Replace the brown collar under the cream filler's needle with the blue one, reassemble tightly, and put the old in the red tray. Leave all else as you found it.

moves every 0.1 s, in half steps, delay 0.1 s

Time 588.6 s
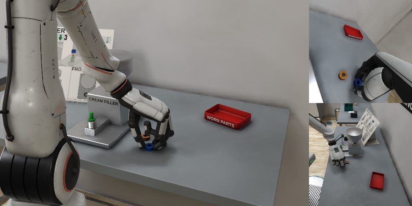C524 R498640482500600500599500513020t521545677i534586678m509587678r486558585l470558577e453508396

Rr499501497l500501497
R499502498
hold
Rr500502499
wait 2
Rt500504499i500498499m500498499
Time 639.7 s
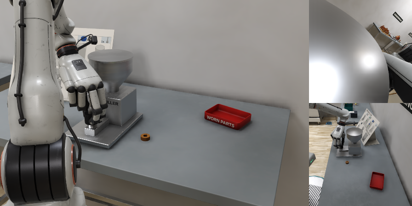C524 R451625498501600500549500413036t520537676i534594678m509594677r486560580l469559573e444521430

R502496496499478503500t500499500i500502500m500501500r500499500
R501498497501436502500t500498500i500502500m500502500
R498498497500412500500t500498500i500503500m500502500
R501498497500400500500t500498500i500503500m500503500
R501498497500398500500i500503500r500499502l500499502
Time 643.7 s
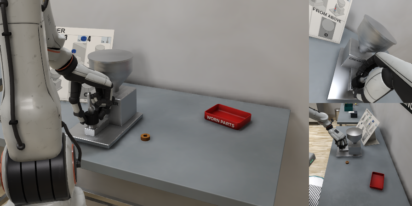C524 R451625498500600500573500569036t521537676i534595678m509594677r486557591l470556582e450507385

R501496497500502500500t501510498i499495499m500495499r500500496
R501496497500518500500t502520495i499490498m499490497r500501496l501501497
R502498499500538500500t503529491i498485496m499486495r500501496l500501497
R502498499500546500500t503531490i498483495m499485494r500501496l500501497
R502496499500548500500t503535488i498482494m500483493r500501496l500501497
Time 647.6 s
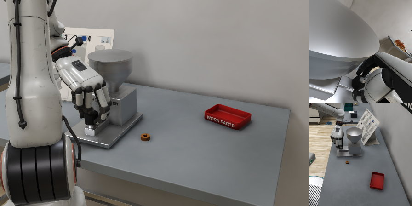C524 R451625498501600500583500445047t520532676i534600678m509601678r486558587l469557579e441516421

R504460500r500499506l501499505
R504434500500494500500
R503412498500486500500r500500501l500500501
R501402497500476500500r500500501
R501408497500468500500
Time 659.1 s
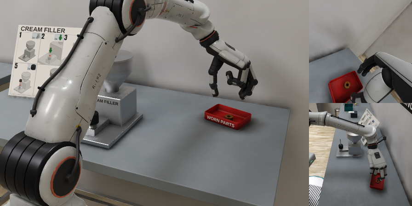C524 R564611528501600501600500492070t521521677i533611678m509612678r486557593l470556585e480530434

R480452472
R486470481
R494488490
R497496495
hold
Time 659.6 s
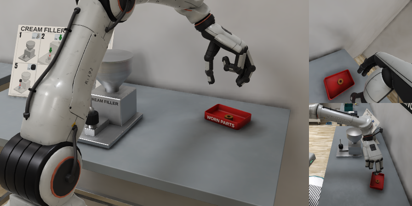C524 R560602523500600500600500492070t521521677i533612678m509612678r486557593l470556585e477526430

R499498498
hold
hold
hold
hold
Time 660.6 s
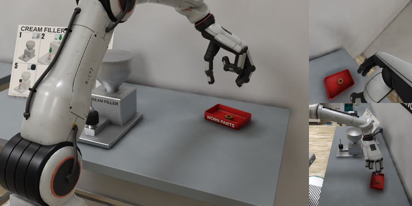C524 R560602523500600500600500492070t521521677i533612678m509612678r486557593l470556585e477526430

done
